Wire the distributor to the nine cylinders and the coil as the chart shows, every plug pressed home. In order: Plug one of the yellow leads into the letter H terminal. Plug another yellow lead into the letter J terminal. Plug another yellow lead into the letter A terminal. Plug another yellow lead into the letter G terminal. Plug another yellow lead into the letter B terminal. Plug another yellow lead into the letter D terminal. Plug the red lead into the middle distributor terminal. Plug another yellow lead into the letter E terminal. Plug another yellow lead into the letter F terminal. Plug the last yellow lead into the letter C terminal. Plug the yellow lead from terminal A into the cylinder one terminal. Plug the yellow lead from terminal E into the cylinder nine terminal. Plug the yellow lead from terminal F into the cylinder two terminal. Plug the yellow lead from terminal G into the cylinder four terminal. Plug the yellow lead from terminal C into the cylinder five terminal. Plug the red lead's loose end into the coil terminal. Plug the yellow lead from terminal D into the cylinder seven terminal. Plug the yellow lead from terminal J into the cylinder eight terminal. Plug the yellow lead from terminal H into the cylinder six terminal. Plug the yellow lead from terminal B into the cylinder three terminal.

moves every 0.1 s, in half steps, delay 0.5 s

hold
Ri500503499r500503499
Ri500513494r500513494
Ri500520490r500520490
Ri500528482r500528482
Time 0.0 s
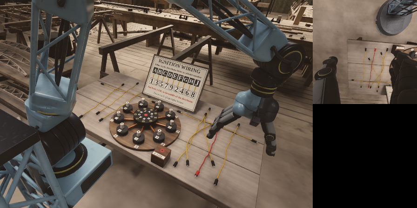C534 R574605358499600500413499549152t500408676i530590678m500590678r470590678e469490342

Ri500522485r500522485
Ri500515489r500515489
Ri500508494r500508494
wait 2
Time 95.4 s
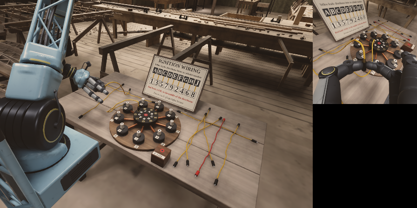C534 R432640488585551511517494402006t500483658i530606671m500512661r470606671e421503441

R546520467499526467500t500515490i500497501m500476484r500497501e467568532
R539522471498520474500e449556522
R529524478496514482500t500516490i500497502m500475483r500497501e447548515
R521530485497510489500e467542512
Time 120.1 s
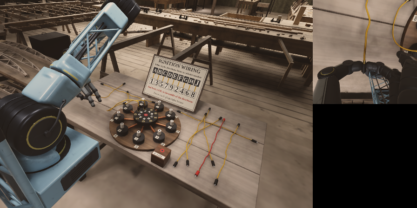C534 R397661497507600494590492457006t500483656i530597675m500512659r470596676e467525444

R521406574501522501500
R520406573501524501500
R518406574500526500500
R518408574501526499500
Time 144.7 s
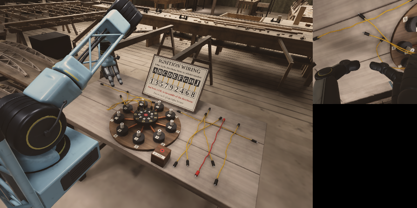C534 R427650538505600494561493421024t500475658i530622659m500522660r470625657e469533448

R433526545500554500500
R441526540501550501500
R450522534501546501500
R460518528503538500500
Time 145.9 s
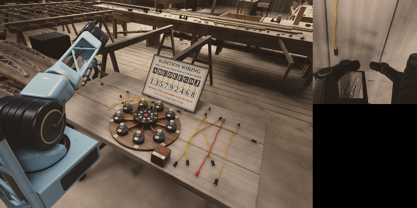C534 R388667565496600491458490410024t500475658i530622659m500522660r470625657e430562468

hold
hold
hold
B504500500
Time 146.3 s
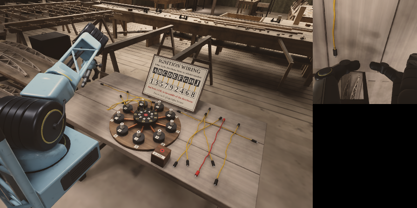C534 R387669566496600492457491410024t500475658i530622659m500522660r470625657e429563469

B516500500
B532500500
B544500499
B549500498
B546500498
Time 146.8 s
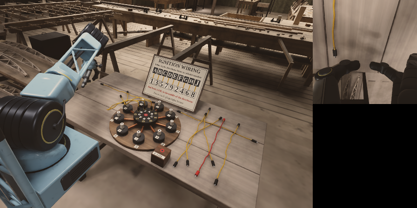C534 R387670565497600492457491410024t500475658i530622659m500522660r470625657e429564469

B536500499
B520500499
hold
hold
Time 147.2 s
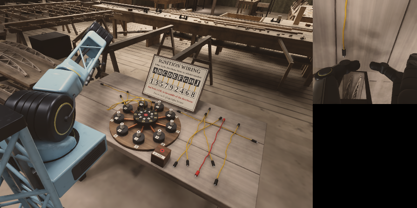C534 R392670576497600492458491410024t500475658i530622659m500522660r470625657e434563479

hold
hold
hold
hold
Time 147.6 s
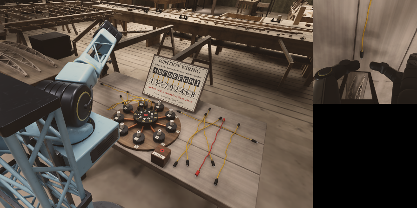C534 R400670590496600492457491410024t500475658i530622659m500522660r470625657e442564492

hold
hold
R500500500
hold
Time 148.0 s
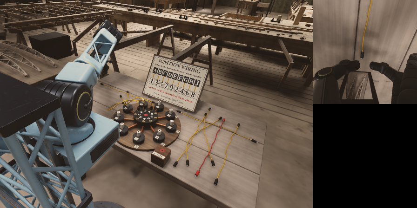C534 R401670590496600492457491410024t500475658i530622659m500522660r470625657e442564492

R500508497
R499520496
R499526496
R500524497
R501516499
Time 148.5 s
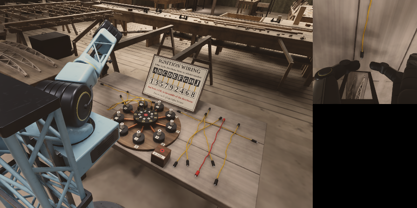C534 R400670589497600492457491410024t500475658i530622659m500522660r470625657e442564492

R501508499
R500504500
hold
hold
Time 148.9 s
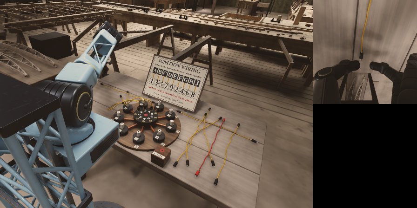C534 R400673589497600492458491410024t500475658i530622659m500522660r470625657e442565493

R500502500
R501514501500502500500
R503528503501504501500
R504540504500506503500
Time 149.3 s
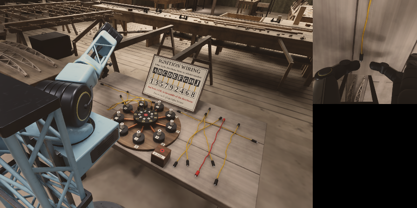C534 R400676589497600492458491410024t500475658i530622659m500522660r470625657e442567493

R506542506500508503500
R503544506
R501538504
R500530500
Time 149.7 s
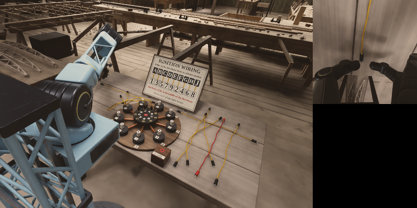C534 R400678589496600492457491410024t500475658i530622659m500522660r470625657e441568493

R501522499
R501512499
hold
hold
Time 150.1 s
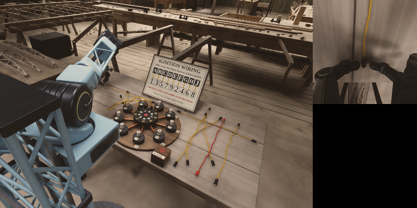C534 R401687590495600492453490412024t500475658i530622659m500522660r470625657e441575494

Rt500502501i500502498m500497500
Rt500504501m500495500
hold
Rt500504500m500495500
Rm500495500
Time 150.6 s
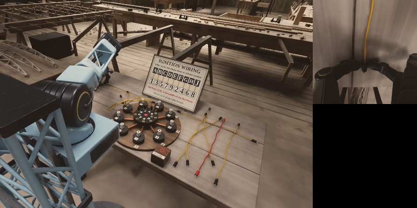C534 R401691590495600493453491412023t500476657i530622659m500522660r470625657e440578494

Rt500503500m500495500
Rt500503501m500495500
Rt500498501m500499500
Rt500504498i500501499m500490495r500497503
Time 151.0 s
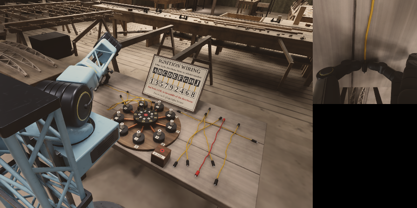C534 R401691590495600493453491412016t500479657i530621660m500518660r470625657e440578494

Rt500510494i500498502m500481488r500493506
Rt500515491i500494505m500475482r500493506
R499502499i500492506m500477484r500492506
Rt500516491i500492506m500476484r500492506
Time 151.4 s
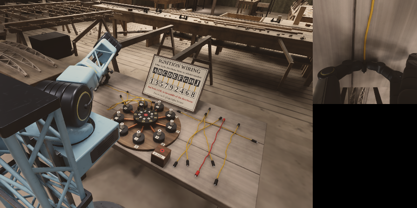C534 R401691590495600493453491412009t500482657i530621660m500514660r470625657e440578494

R500498500t500516492i500493505r500492506
R500494500i500493505r500492505
R500490500i500494504r500492505
R501480499r500492505
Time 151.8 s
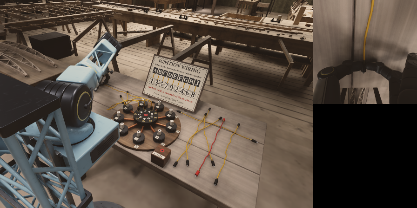C534 R401691590495600492453491412006t500482656i530618663m500511659r470619662e440578494

R503468497i500499500m500475483r500492505
R504452496i500499500r500492505
R507438493i500498501r500494503
R514424492501500499500i500495503
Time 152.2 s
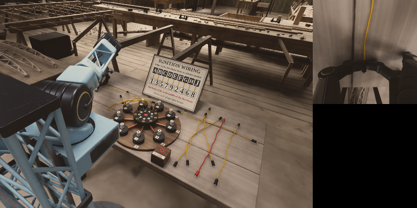C534 R401690590495600492453491412005t500483656i530609670m500512659r470609669e440578494

R519412488e524422485
R523398483r500498501
R527386482501500499500
R529380481
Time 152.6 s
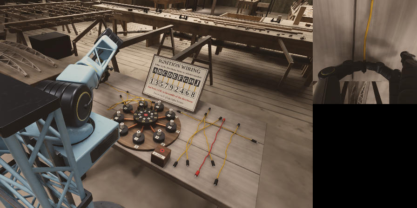C534 R401683589495600493453491412005t500484656i530605671m500512659r470600674e442573494

R527376482501500499500
R521378485503500497500
R514378489
R506378494501500499500
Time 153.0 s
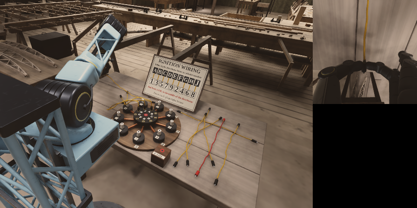C534 R405663587496600494453493412005t500484656i530601674m500512659r470597676e448557490

R496382501501500499500
R484386507503500497500
R473392512e458470491
R466402516501500499500
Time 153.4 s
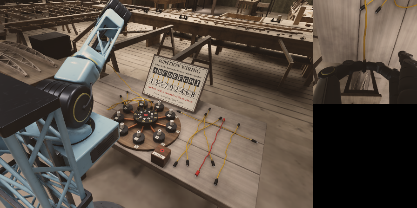C534 R411637583497600497453496412005t500484656i530601674m500512659r470596676e455538483

R464414521
R466424519
R467436518
R470446515
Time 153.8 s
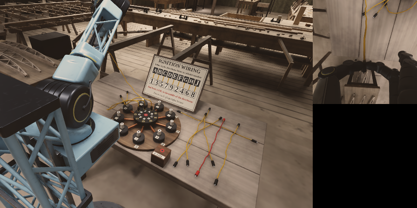C534 R409612584498600500453499412005t500484656i530601674m500512659r470596676e453526478

R474458514
R483472511
R491486506501500499500
hold
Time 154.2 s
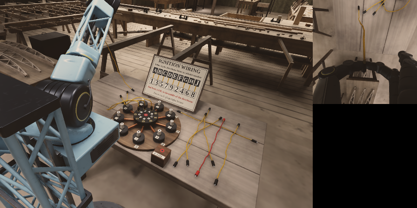C534 R402594588498600500453499412005t500484656i530601674m500512659r470596676e443525479

hold
hold
hold
hold
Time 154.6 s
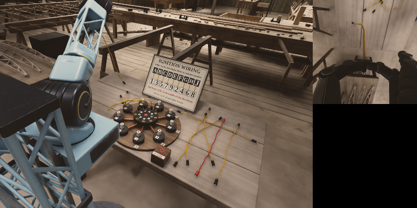C534 R397586591499600500453499412005t500484656i530601674m500512659r470596676e434528481

R501500499
hold
B492500500
B477500500
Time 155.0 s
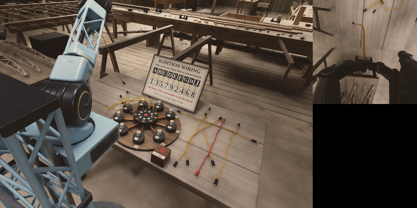C534 R397586591499600500453500412005t500484656i530601674m500512659r470596676e433528481

B462500500
B453500501
B451500501
B457500501
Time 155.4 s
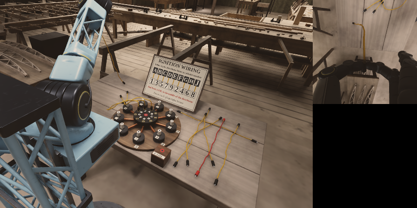C534 R397586591499600500453500412005t500484656i530601674m500512659r470596676e433528481

B470500500
B486500500
hold
hold
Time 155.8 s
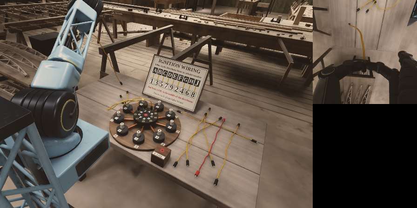C534 R389585576499600500453500412005t500484656i530601674m500512659r470596676e427528469

hold
hold
hold
hold
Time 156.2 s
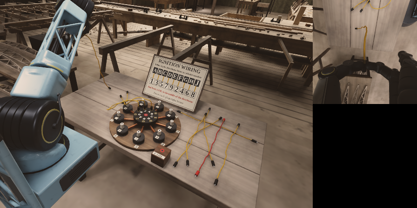C534 R384585567499600501453500412005t500484656i530601674m500512659r470596676e421528457

hold
hold
hold
hold
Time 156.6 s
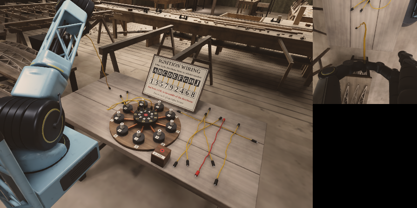C534 R384586567499600500453500412005t500484656i530601674m500512659r470596676e420528457

hold
R497500497
R489502486
R477506470
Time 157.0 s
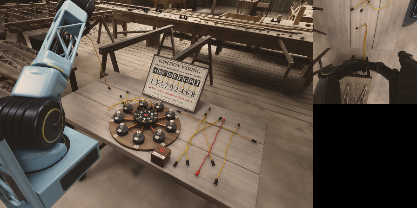C534 R384586567499600500453500412005t500484656i530601674m500512659r470596676e421528457

R468508456
R461512448
R452516441
R445518431
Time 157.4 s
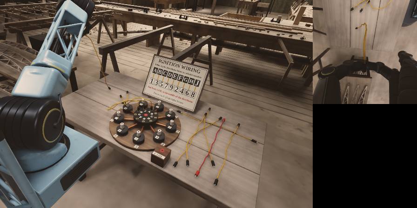C534 R384586567499600500453500412005t500484656i530601674m500512659r470596676e421528457

R436520420497498497500
R430522412496496496500
R425524411495496491500
R428524408492496489500
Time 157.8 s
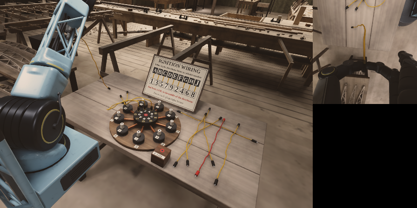C534 R376589557500600501453500412005t500484656i530601674m500512659r470596676e425520452

R434524408492494486500
R440524408490492484500
R451526406490492481500
R462528403489492480500
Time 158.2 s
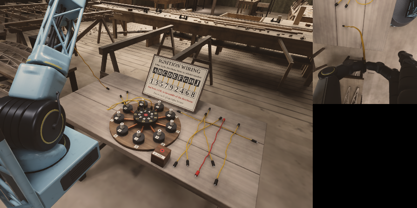C534 R362593540502600499454501411005t500484656i530601674m500512659r470596676e425510446

R471530398488490476500
R474532395488490473500e447488485
R475532396488490473500
R481530402489488472500
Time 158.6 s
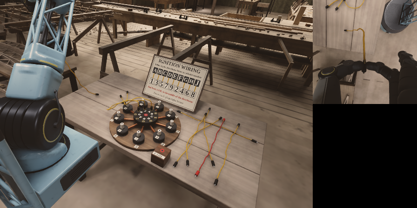C534 R348599520514599494459501409005t500484656i530601674m500512659r470596676e417505442

R499530418491488473500
R515530432491490473500
R539532448491490473500
R562536460491490470500
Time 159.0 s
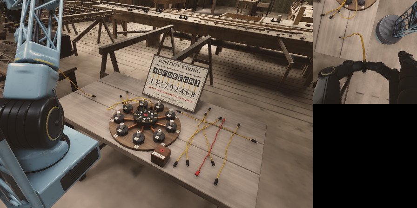C534 R342606498532594489465501406005t500484656i530601674m500512659r470596676e408502439

R581540469492490469500
R590542472492488469500
R594544473492488466500
R594544473495488466500
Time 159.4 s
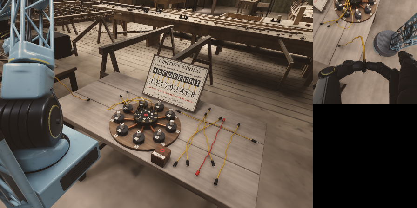C534 R343612481551585487474500403005t500484656i530601674m500512659r470596676e399502437

R594544473495486466500
R595542472495486466500
R595544472498488466500
R597546474499488467500e492536524
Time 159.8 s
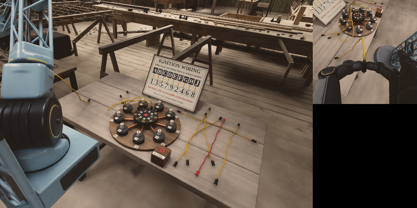C534 R361620474569571488482500402005t500484656i530601674m500512659r470596676e397503438

R598546472499488467500
R600546471499488470500
R600544471499490470500
R600544471501490472500
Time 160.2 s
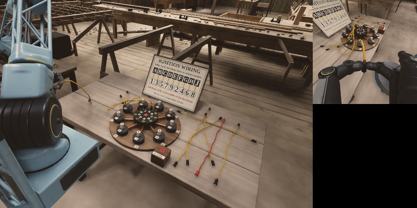C534 R382629468585552493492500400005t500484656i530601674m500512659r470596676e394507441

R602538471500490475500
R602530471500492477500m500475484e509546530
R607518470502492479500e518538527
R611510468502492482500e521530522
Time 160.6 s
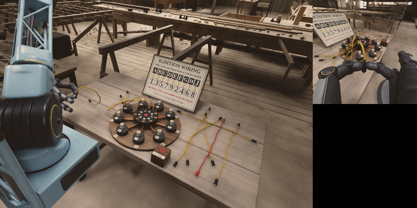C534 R403638462595531501501500400005t500484656i530601674m500512659r470596676e392515446

R614504465502494484500e529522519
R612502467502496487500e536522518
R602506471502498493500e538520516
R587510475501498496500e536520515
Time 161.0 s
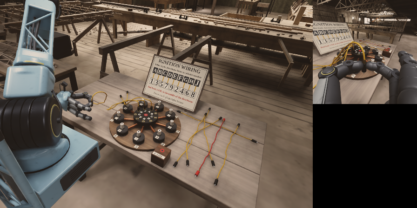C534 R422644457599515507507499400005t500484657i530601674m500512659r470596676e392525452

R564516480
R543524487
R526530492
R516534496
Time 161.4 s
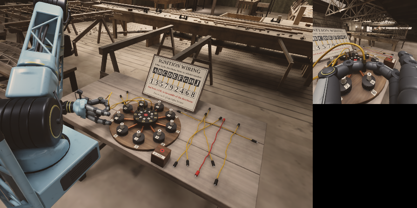C534 R449645449599501512512500401005t500483657i530601674m500512659r470596676e398530456

R510534496
R506532497500500500500
R503526500
R501520501
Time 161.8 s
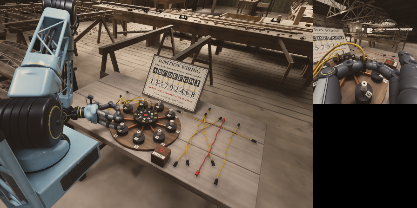C534 R461649446599500513513500401005t500483657i530601674m500512659r470596676e404535459

R500514500
R500510500
hold
R501502499
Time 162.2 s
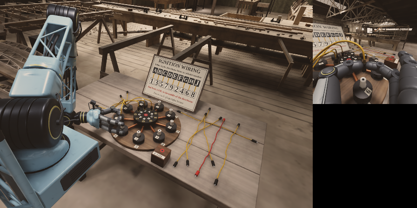C534 R463656445599500513513500401005t500483657i530601674m500512659r470596676e404543462

hold
hold
hold
R500508500
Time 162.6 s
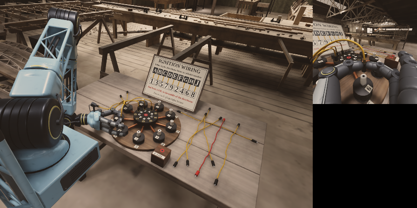C534 R463659445599500513513500401005t500483657i530601674m500512659r470596676e404547464

R503514500
R503514500
R501510499
R500510500
R500510500
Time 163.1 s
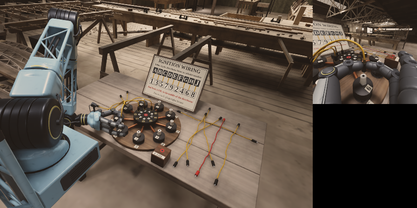C534 R463659445599500513513500401005t500483657i530601674m500512659r470596676e404547464

R500514500
R500516500
R500514500t500516490
R501512499
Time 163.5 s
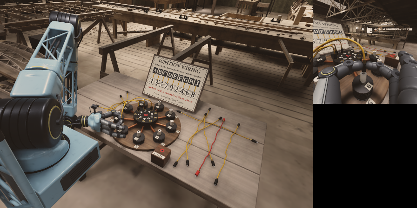C534 R463662445599500513513500401005t500483657i530601674m500512660r470596676e404550465

hold
hold
hold
R500504500t500508495m500487493
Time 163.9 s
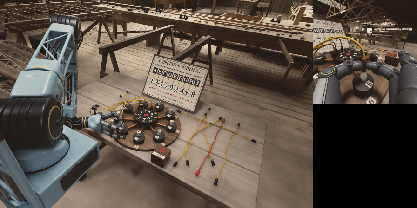C534 R463664445599500513513500401005t500483657i530601674m500512660r470596676e403552465

R500500500t500501500m500499500
Rt500499500m500500501
R501500499t500499500m500501500
R501500499500500506500t500499499
R503500500498500513500t500499499m500501499
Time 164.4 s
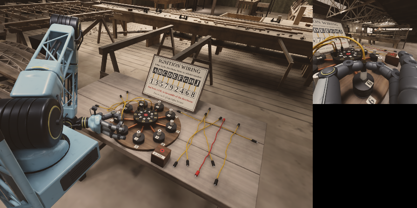C534 R463665445599500513513500401005t500483657i530601674m500512660r470596676e403553465

R503500500498500518500t500495499i500502499m500505499r500502499
R503500500497500523500t500491500i500512492m500511499r500515491
R503498500497500528500t500488501i500518488m500512500r500521487
R501498499495500532500t500494501i500517488m500508500r500522486e563422476
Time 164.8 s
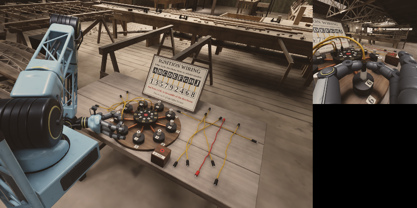C534 R463665445599501513513500401008t500482657i530601674m500513660r470596676e403553465

R503498500494500539500t500498501i500512490m500503501r500515490
R504500501494500542500t500501501i500506494r500509493
R503500500493500548500r500504496
R503498500493500551500i500505496r500503497
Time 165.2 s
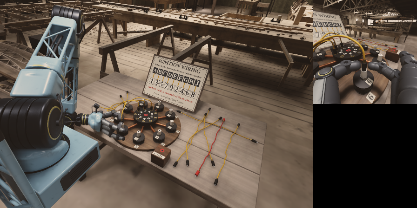C534 R463665445598515513513500401020t500476657i530606671m500520659r470603673e408544463

R504498501493500551500t500501500r500504496
R504498501493500551500
R503498500492500552500i500504496
R504498499493500554500i500503497
